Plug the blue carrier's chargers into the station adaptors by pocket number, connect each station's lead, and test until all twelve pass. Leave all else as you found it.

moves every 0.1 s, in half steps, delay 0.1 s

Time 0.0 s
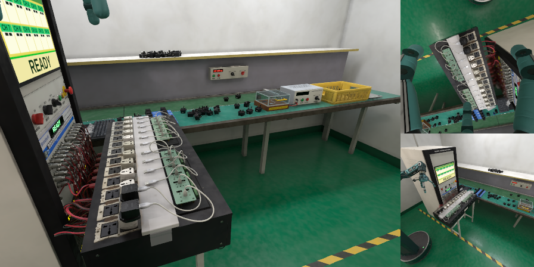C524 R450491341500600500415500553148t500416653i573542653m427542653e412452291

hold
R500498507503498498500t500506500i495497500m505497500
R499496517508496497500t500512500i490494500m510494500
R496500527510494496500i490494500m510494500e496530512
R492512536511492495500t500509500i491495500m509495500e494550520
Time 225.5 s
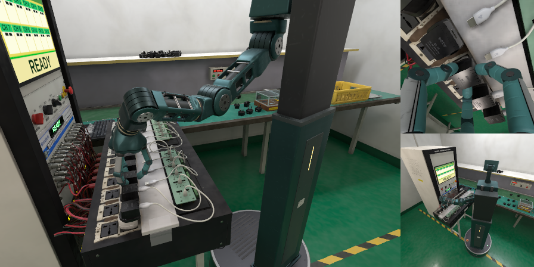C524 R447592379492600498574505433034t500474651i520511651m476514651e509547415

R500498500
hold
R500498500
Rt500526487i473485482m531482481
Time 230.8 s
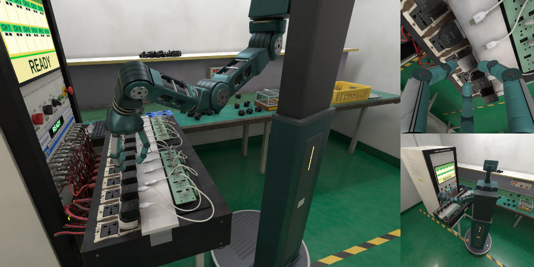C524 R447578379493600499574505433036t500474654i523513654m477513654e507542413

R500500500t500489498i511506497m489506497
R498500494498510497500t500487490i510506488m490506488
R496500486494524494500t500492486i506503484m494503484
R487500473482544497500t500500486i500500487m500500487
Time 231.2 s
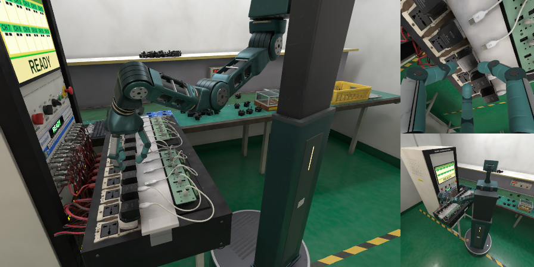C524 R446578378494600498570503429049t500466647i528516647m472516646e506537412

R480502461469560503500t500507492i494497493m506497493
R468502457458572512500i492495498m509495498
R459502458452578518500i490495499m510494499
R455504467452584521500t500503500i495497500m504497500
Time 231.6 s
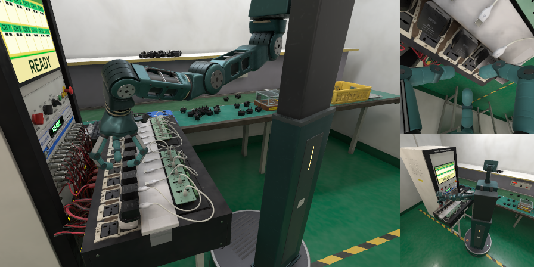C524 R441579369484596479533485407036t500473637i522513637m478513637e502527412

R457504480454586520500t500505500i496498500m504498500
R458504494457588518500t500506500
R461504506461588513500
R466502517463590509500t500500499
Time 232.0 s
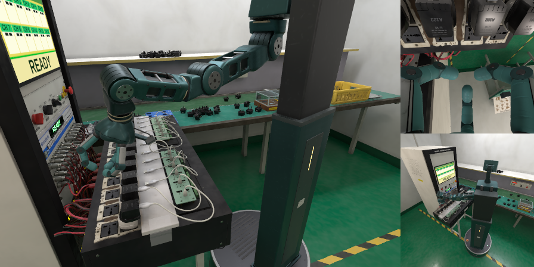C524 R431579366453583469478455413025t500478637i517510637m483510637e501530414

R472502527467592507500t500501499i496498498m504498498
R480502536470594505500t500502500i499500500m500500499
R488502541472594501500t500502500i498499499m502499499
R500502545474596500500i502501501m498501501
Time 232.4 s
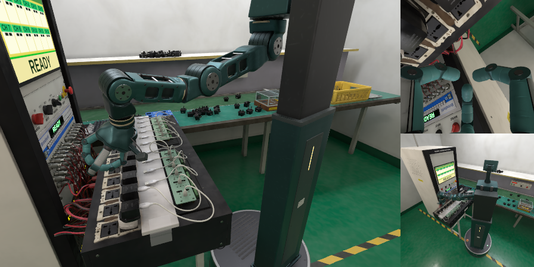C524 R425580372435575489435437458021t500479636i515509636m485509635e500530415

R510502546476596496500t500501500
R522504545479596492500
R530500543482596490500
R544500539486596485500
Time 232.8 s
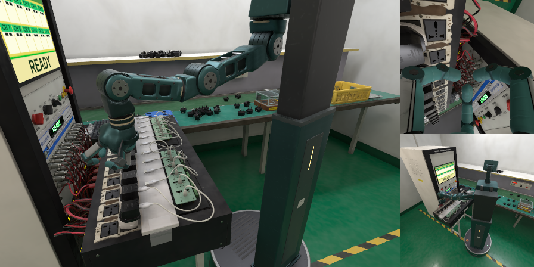C524 R428580382441578522425438521022t500481636i517510637m483510636e499529417

R554500532486596483500
R566500525490594480500
R573502518494592475500
R579502509496590472500
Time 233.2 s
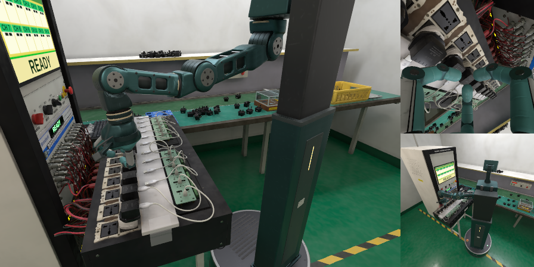C524 R442581389477586545450450571022t500481636i517510637m483510636e497527418

R578502503498582471500
R564502497493566478500
R552502495488550489500
R544502495486540497500
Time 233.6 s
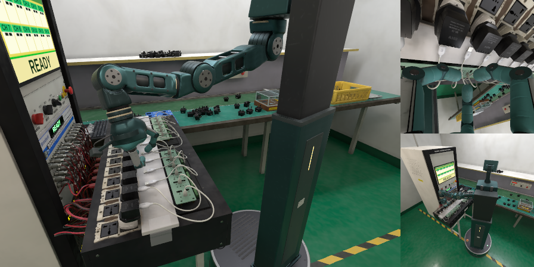C524 R457581389517589542487459590022t500481636i517510637m483510636e497536421

R537500495480530506500
R528502496473522517500
R524502497469518522500
R521508496470518524500
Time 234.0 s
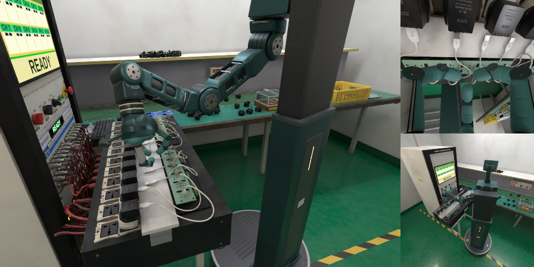C524 R465582387517596523509476597022t500481636i517510637m483510636e504555427

R518520495470516527500
R516532495473512524500
R510532496484506512500
R503526498495502503500
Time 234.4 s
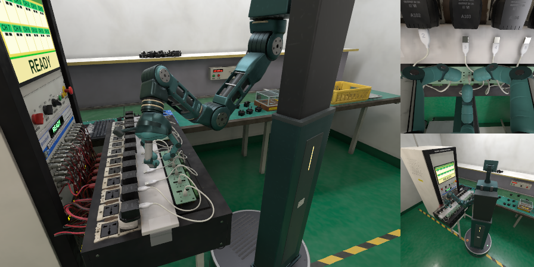C524 R468587386501600501521499598022t500481636i517510637m483510636e513570434

R500514500
hold
hold
R496506500499500498500
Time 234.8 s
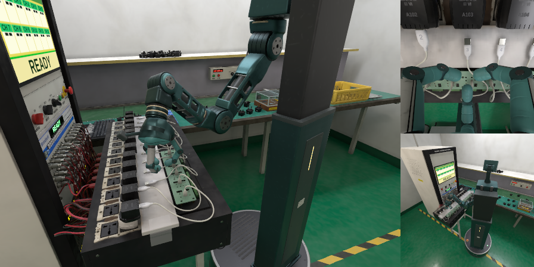C524 R468589385500600500521500598022t500481636i517510637m483510636e514570435

R490516499498500494500
R485528498499500487500
R481536496498500482500
R482536495498500485500
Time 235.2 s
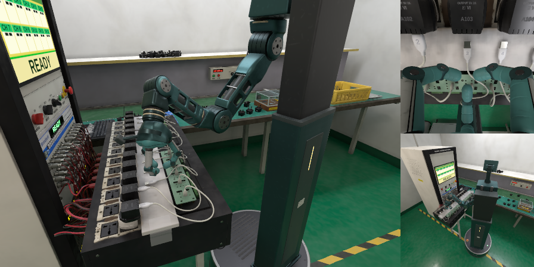C524 R466593385507600500521499598022t500481636i517510637m483510636e511569436

R486532497497500492500
R493526500
R497522499
R499516498
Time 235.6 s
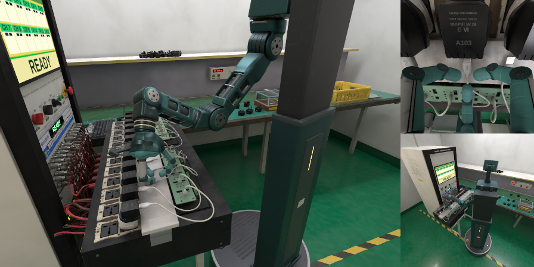C524 R463600384513599499521499598022t500481636i517510637m483510636e510569436

R498510501
R498506501
R500502500
hold
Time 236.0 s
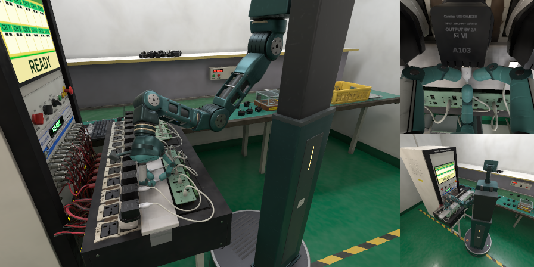C524 R463602384512599498521499598022t500481636i517510637m483510636e511569437

hold
Rt500503500i497498500m502499500
Rt500501500i498499499m502499499
Rt500502499i496498498m504498498
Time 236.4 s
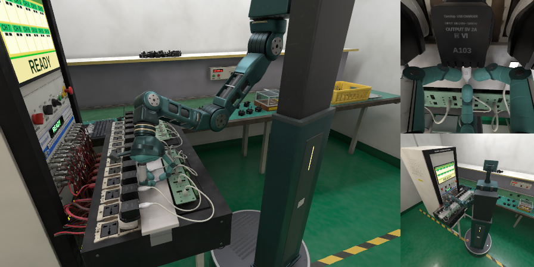C524 R463602384512599498521499598019t500482636i515509637m484509636e511569437

Rt500502499i497498498m504498498
hold
hold
Rt500503499i497498498
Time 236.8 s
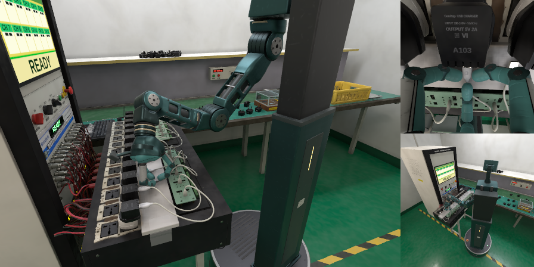C524 R463602384512599498521499598016t500482636i515509636m487507634e511569437

hold
hold
R500496500t500504498i494497497m502499499
R500492500
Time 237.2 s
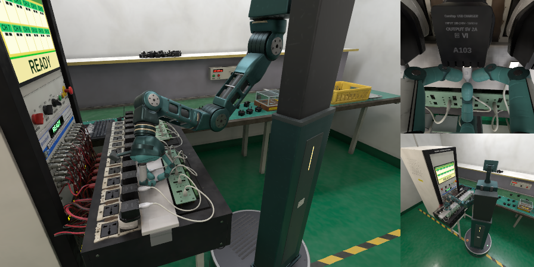C524 R463602384512599498521499598016t500483637i515509636m488507634e511569437

R500488500499502503500m503499499
R500486500498504508500m501499500
R502486499496508517500i495497497
R502488496495510522500t500503498i496498498m499501501
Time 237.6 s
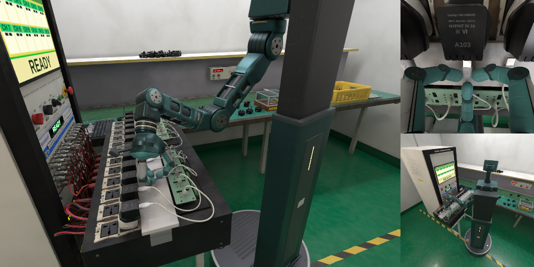C524 R463599384506600497524502597014t500483637i515509637m490506634e513571437

R502488496496510524500i497498498m498501501
R502490496497508525500t500502499m497502502
R501490497496508524500i498499498
R500492496497508521500t500501499i498499499
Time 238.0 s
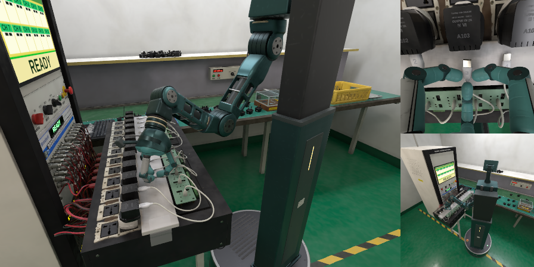C524 R463597383488599494530510595016t500483637i515509637m487507635e519576438

R496494498497506514500
R496498498t500502499
Ri497498498m501500499
R497500499501500502500
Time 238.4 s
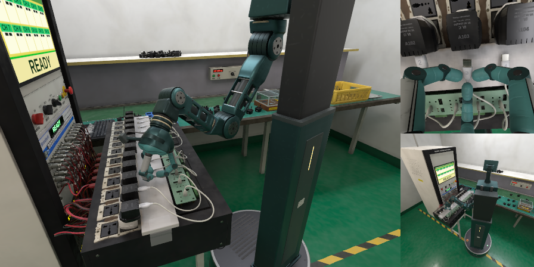C524 R462596383482598493531513594017t500483636i515509637m487508636e521577438

R500500500i496498498
hold
Rt500503499
R497498499
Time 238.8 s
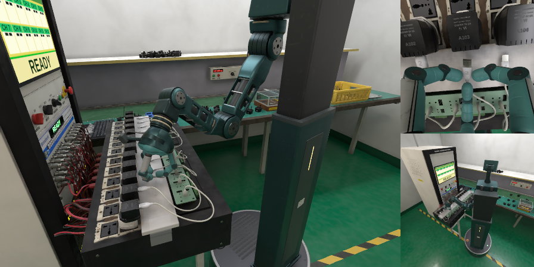C524 R462596383481598493531513594016t500483637i515509637m487507635e521578438

R493498500
R490498499t500502498
R490500499i497498498m500500501
R492500498t500501499m499500501
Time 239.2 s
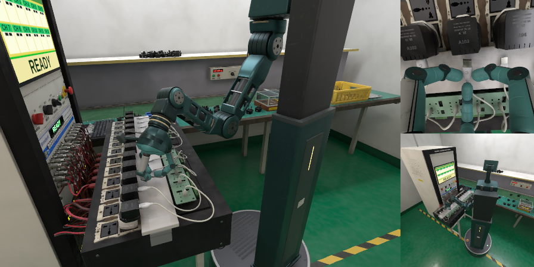C524 R460596382481598493531513594016t500483637i515509637m487507635e520577438

R494500499
Ri497499498
hold
hold
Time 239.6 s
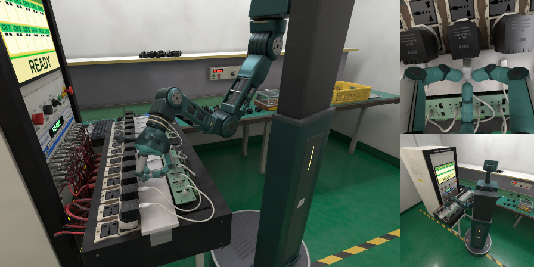C524 R459596382481598493531513594017t500483637i515509637m487508636e520576438

R499498498
R496498498t500502499
R496500498498498501500
R496502498
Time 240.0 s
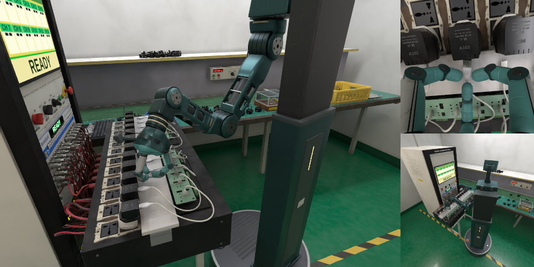C524 R459596382481598493531513594017t500483637i515509637m487508636e520576438

R498502497
R500502496
R498500497501500497500
R499500498502498492500
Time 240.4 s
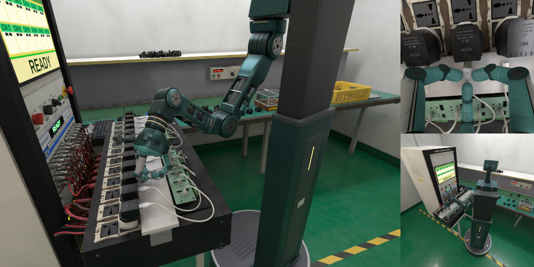C524 R458596381481598493531513594017t500483637i515509637m487508636e519576437

R497496499504494488500
R497496502505492485500
R497494502504492483500
R497494502504494483500
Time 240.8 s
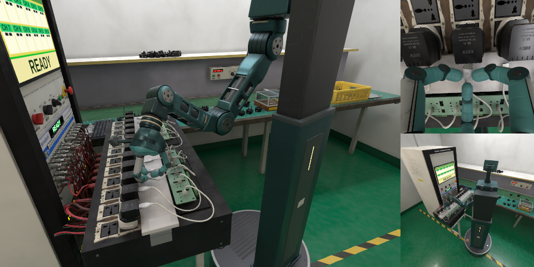C524 R458595382492600495527507596017t500483637i515509637m487508636e514571436

R497494502504494483500
R497494502504492483500
R497496502504492483500
R497494502503494486500
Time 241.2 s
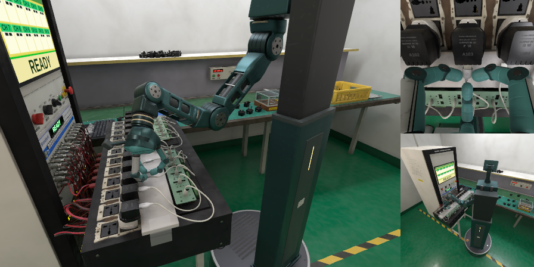C524 R458594382504600498522501597017t500483637i515509637m487508636e509566434

R496494500502496489500
hold
R498498501501500497500
hold
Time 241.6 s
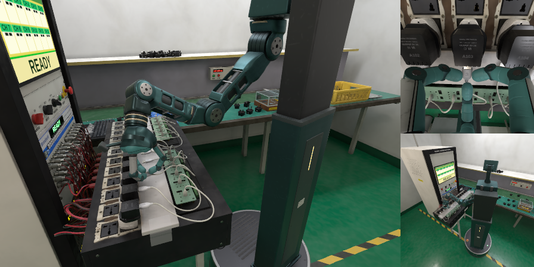C524 R458594382510600499521499598016t500483637i515509637m487508636e506563434

hold
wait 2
R497498499i497498498m501499500
R496496498t500505497i493496496m504498497
R493496497t500508494i489494492m508495494
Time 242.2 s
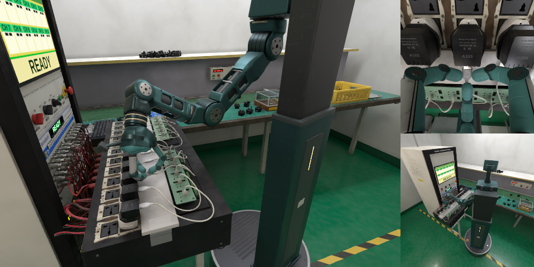C524 R457593382510599499521499598016t500483637i515509637m487507636e506562433

R492498498t500509494i488493491m509495493
Rm506497496
Ri489494492m501499499
Rt500508495i490494493m498501502
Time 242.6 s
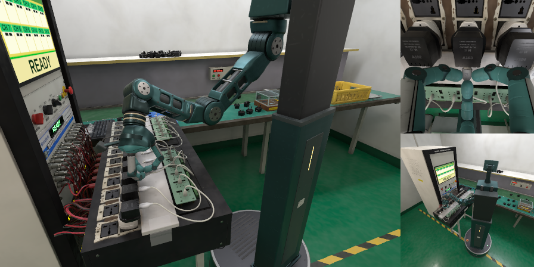C524 R457593382510599499521499598010t500483637i515508637m496503629e505561433

Rt500507495i491495494m497502503
Rt500505497i494496496m498501502
R497500499t500502499i498499499m501500499
R500500500t500499500i501500500
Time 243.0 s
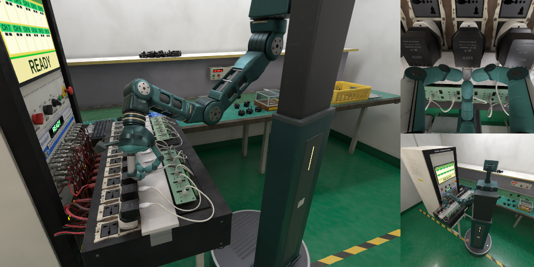C524 R457593382510599499521499598011t500483637i515508637m493504632e505561433

R504502502502500499500t500498500i501501500m501500498
R509506504504500495500t500497500i502501500m499501499
R515508505506500491500t500497500i503502500m498501500
R517508504510500489500i502501500m494504502
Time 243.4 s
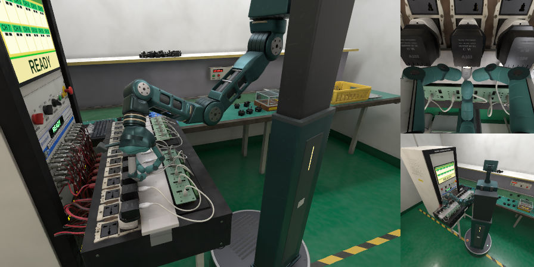C524 R458594382513599501521496598014t500480637i516509637m493504630e505561433

R515508505510500489500t500500499m492505504
R512506504506500491500m492505505
R507504500503500493500m494503504
Rm496502503
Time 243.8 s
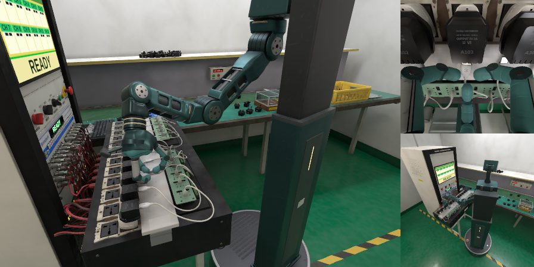C524 R461595383520598506520490597022t500480637i517510637m485509634e505560432

hold
R501500502
hold
Rt500503500i497498500m502499501
R500502500t500505500i495497500m504498501
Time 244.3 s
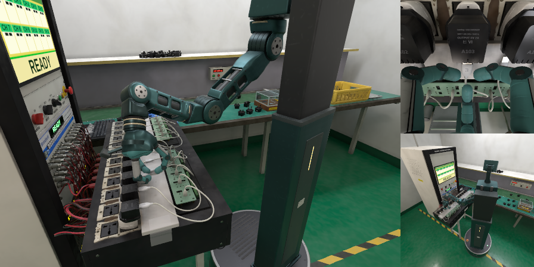C524 R461595383520598506520489597022t500480636i517510637m483510636e504560432

R499504498500502500500t500505500
Rt500505500i495497500m505497500
Rt500504500
R500500500t500503498i495497497m506496496
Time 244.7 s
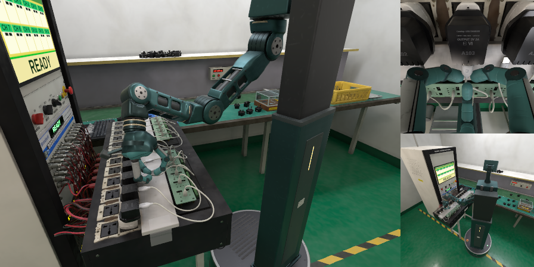C524 R461596383520598506521489597012t500486637i512507637m487508638e505560432

Rt500507495i490494492m511493491
R498498501t500504497i493496495m508496495
R496494500t500503499i496498498m504498498
R494492502499500503500t500503499i496498498m503498498
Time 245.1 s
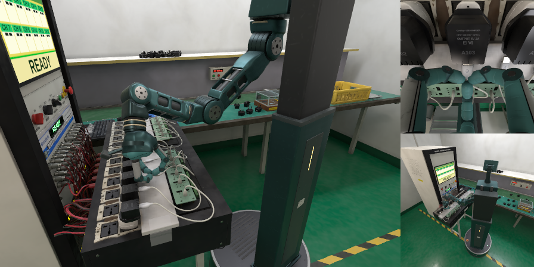C524 R461596383520598506521489597006t500487636i509505636m490506636e504560432

R491492501i495497497m505497497
R488494500
R485494498i495497497m505497497
R483496496i496498497
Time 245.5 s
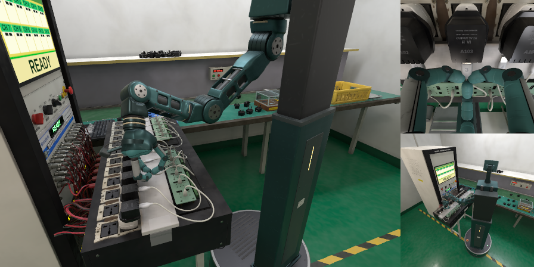C524 R460595383520598507521489597007t500487636i509505636m490506637e504559432

R481496496i497498498m504498497
R481496496t500502499m503498498
R481496496i498499499
R482498497m502499499
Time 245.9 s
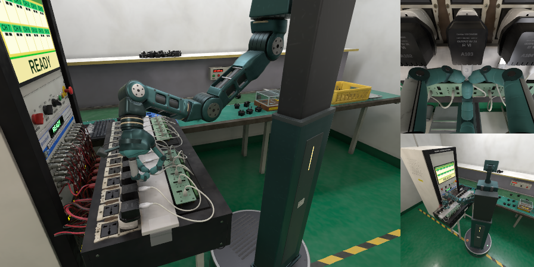C524 R459594383520598507521489597008t500487637i510505637m489506637e503557431

R487498499t500502499
R496500500i498499499
R501502502
hold
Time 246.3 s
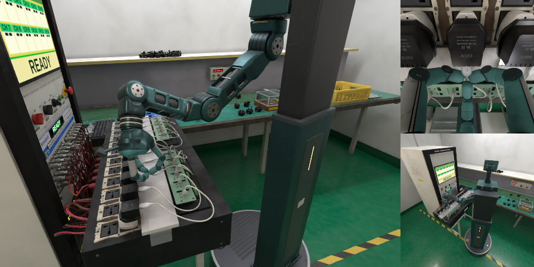C524 R459594383519598506521490597008t500487637i510506637m489506637e503558431

Rt500501499i499499499m502499499
hold
hold
Rt500501499i499500499m501500499
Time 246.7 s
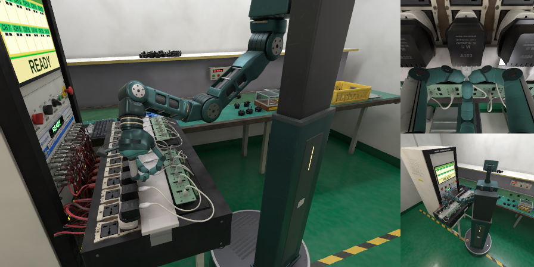C524 R459595383519598506521490597008t500486637i510506637m489506637e503558431

Rt500498499i502501499m498501499
Rt500495499i506503499m495503499
Rt500494500i507504500m494503500
R500500500t500495500m494503500
Rt500498500m497502500
hold
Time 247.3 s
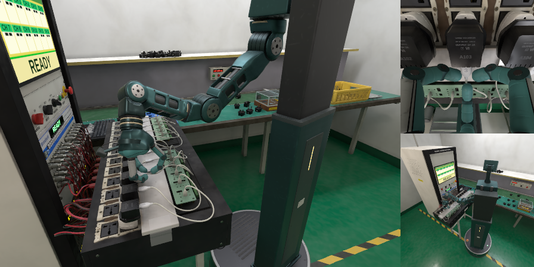C524 R459595383519598506521490597022t500480637i516509637m484509636e503558431

hold
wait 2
R500496500
R501492502
R503484505
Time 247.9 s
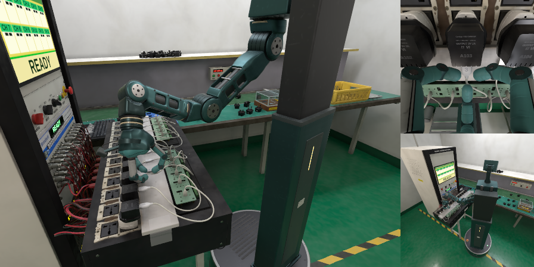C524 R459594383519598506521490597023t500480636i517510637m483510636e503558431

R506478510498500501500
R509478525497500507500
R512482545497500514500
R514490560495500518500
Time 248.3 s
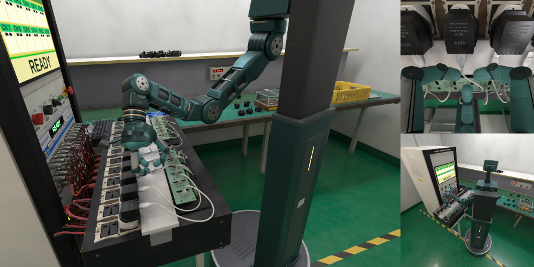C524 R461590388514599504522493597023t500480636i517510637m483510636e505562434

R514496567494500520500
R513500561495498518500
R508500542498498511500
R505500523499500506500
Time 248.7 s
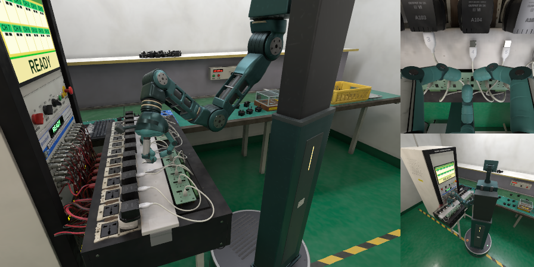C524 R463589400501600500521500598023t500480636i517510637m483510636e511572443

hold
hold
R500500500
hold
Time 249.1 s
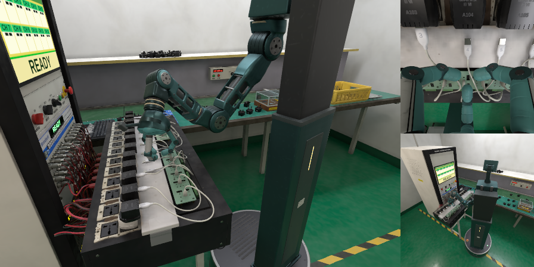C524 R463589401500600500522500598023t500480636i517510637m483510636e512573443

R497504499
R494512499500500496500
R489522498500500488500
R481532496499500484500
R479538497498500485500
